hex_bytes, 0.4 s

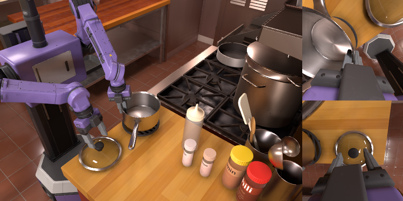R -203 732 626, 27 95 -16, -50 0 -87, 66. L -118 736 805, 10 99 0, -99 10 1, 11. Camera 825, 1 65 76, 100 -1 0

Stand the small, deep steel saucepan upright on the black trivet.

8008018008008008004C57EF81E8F0800800800FFF
